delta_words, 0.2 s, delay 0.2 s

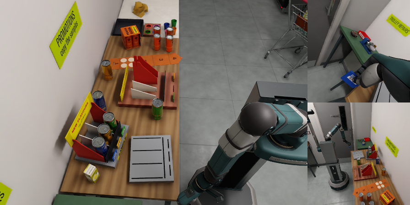R 135 1091 271, -2 100 -4, -92 -3 -40, 0, tips 15 39 124, 16 54 126, 7 45 65. Base. Camera 2110, 0 78 62, 100 1 0

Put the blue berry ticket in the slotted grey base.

R left 17 up 8 away 85 cw 11t500505499i501494498m500500499 B500500500
